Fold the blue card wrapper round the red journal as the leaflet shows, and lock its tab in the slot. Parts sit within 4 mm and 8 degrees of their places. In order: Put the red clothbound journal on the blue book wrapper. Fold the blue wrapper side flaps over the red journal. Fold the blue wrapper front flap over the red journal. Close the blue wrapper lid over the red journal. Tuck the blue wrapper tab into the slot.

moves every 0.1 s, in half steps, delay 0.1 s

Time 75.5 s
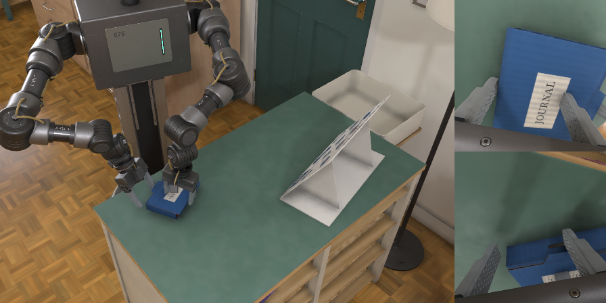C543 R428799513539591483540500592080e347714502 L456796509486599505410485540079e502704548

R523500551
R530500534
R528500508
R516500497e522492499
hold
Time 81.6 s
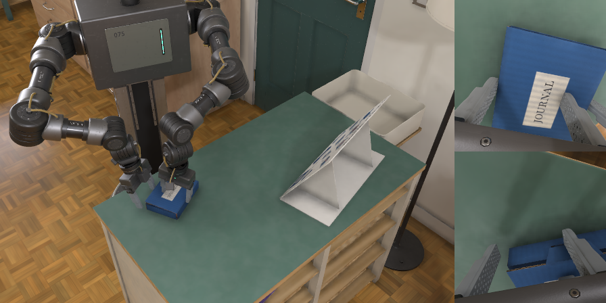C543 R429799511523597490540500592080e359708501 L454794510489599505409488540080e501703548

R506502498 L498504502
R504504498 L498506502
R504504498
R502504498 L500508502
R502504498 L500512502
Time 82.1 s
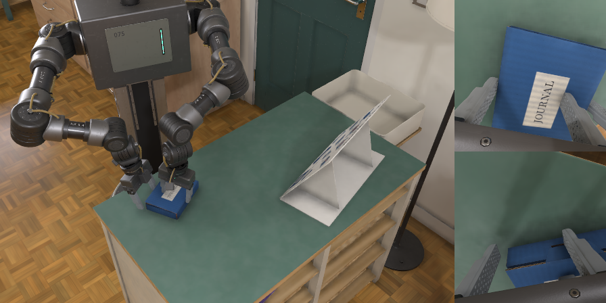C543 R429799511523597490540500592080e359708501 L454795510489599504409488540080e500703548

R502504498 L500514502
R504502498 L502518500
R506500498 L502522500
R508500496 L502522500
R510500495 L502522500
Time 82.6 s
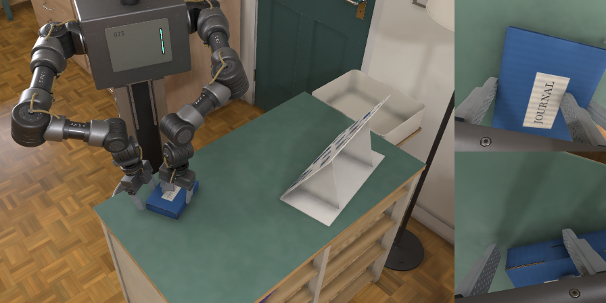C543 R430800511523597490540500592080e360709501 L454795510488599505409487540080e501704548

R512500495
R514500493 L502522500
hold
hold
R504498498 L504514500
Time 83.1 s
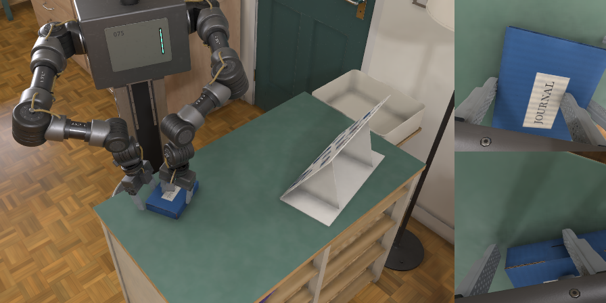C543 R430800511523597490538500592080e361709501 L454795510487599505409486540080e501704548

R492492504 L506506498
R479484509 L508492498
R473478511 L512480497
R484484507 L506482498
R494494504
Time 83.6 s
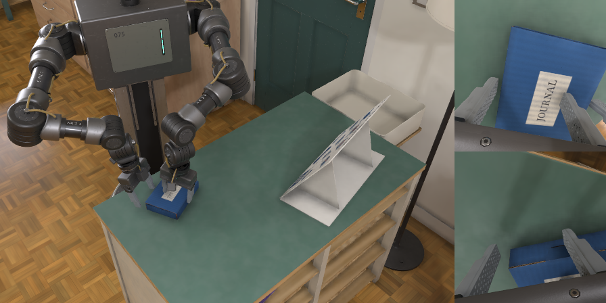C543 R427797512524597490540500592080e357707501 L455794509488599505409487540080e502703548

hold
hold
R484476507500500500530 L516474493500500500530
R467446516 L533446486
R455422522 L545422480
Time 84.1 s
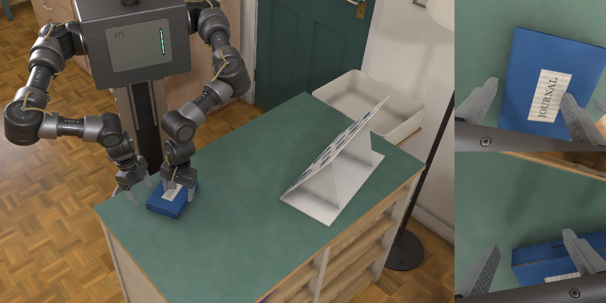C543 R425795513524597490540500592080e355706500 L457791508489599505409488540083e502700548

R449416525e460428500 L549416479e520422509
R453424521 L547422479
R461442516 L537440484
R477468509 L521468491
L508490496
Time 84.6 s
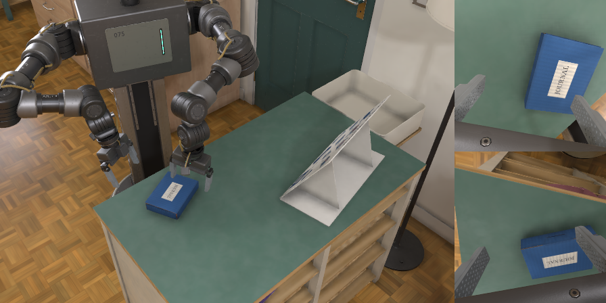C543 R413775518524596489540500592110e344690501 L468771504489599505409488540110e507684550

hold
hold
hold
hold
R500498502
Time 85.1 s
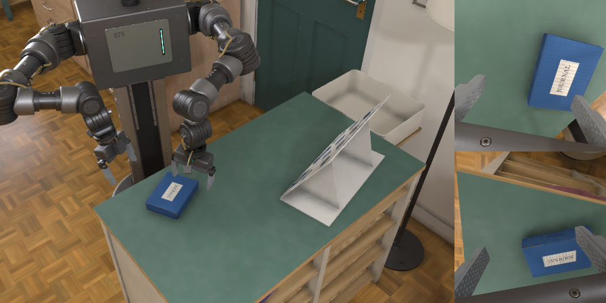C543 R412774518524597490540500592110e343689501 L469770503489599505409488540110e508684550

L498500502
hold
hold
hold
hold
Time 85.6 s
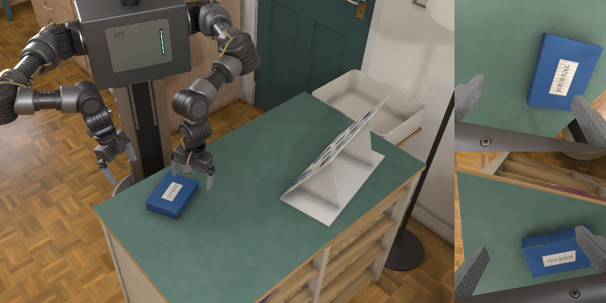C543 R412774518524597490540500592110e343689501 L469770503489599505409488540110e508684550

hold
hold
hold
hold
hold
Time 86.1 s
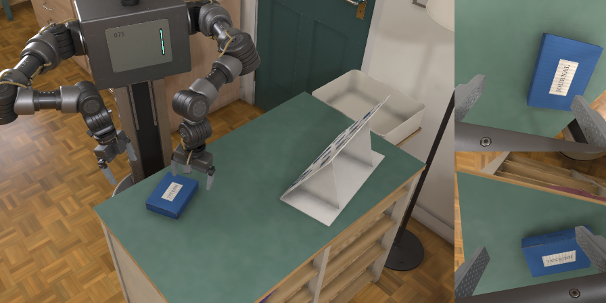C543 R412774518524597490540500592110e343689501 L469770503489599505409488540110e508684550

done
